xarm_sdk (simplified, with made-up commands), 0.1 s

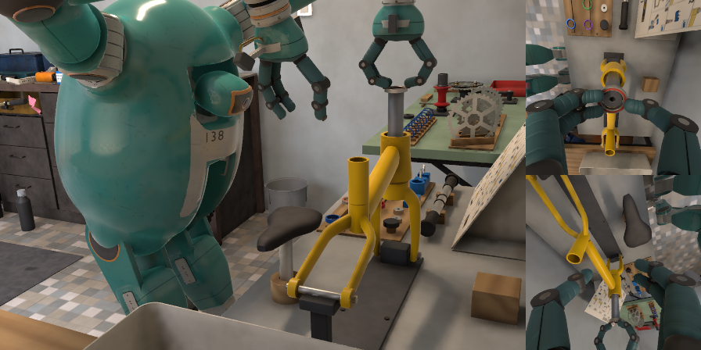R 384 -145 362, 12 33 -94, -94 34 0, 58, tips 0 -38 145, 12 37 147, -12 37 147. L 472 84 358, 0 0 -100, 100 2 0, 25, tips 0 22 128, 12 -20 130, -12 -20 130. Base. Camera 743 -920 522, -47 83 -30, 88 47 -6
right.set_servo_cartesian([384.4, -145.3, 361.7, -180.0, 20.7, -109.7])
right.set_gripper_position(392)
right.move_thumb(0.0, -38.0, 145.4)
right.move_index(11.5, 37.4, 146.9)
right.move_middle(-11.5, 37.1, 146.7)
left.set_servo_cartesian([472.0, 83.6, 358.2, -179.7, 0.2, 91.1])
left.set_gripper_position(167)
left.move_thumb(0.0, 22.2, 128.5)
left.move_index(11.5, -19.6, 129.6)
left.move_middle(-11.5, -19.6, 129.8)
base.move(0.0, 0.0, 0.0)

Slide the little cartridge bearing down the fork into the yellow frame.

right.set_servo_cartesian([384.6, -145.3, 361.5, -180.0, 20.6, -109.7])
right.set_gripper_position(388)
right.move_thumb(0.0, -37.4, 145.4)
right.move_index(11.5, 37.4, 147.0)
right.move_middle(-11.5, 37.5, 146.8)
left.set_servo_cartesian([472.0, 83.6, 345.8, -179.7, 0.1, 91.1])
left.set_gripper_position(174)
left.move_thumb(0.0, 22.2, 129.8)
left.move_index(11.5, -20.8, 130.3)
left.move_middle(-11.5, -20.9, 130.9)
base.move(-0.1, 0.2, 0.0)
